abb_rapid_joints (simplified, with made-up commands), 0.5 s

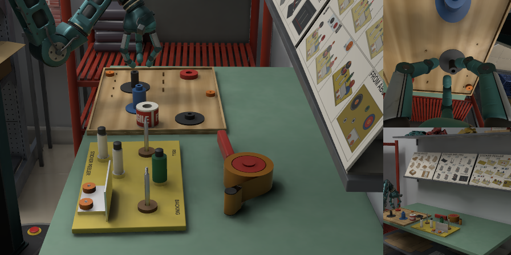R joints -59 12 122 -36 -107 -139, 316 267 106, 1 -1 -100, -100 3 -1, 36, tips 0 -26 152, 22 13 152, -23 13 152. Torso joints 673. Base. Camera 1012 -1202 688, -31 84 -44, 94 35 1
MoveAbsJ [-58.8,11.8,122.1,-36.5,-107.4,-139.4], v10, fine, tool0;
g_MoveTo 35.6;
Set_thumb [0.0,-26.2,152.1];
Set_index [22.3,12.9,152.4];
Set_middle [-22.8,13.2,152.4];
Set_torso [673.0];
Set_base [0.0,0.0,0.0];

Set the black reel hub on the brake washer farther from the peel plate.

MoveAbsJ [-64.9,9.9,119.6,-36.0,-104.8,-135.0], v100, fine, tool0;
g_MoveTo 36.0;
Set_thumb [0.0,-26.3,152.1];
Set_index [23.1,12.7,151.7];
Set_middle [-22.6,13.3,152.4];
Set_base [-0.1,0.0,0.0];
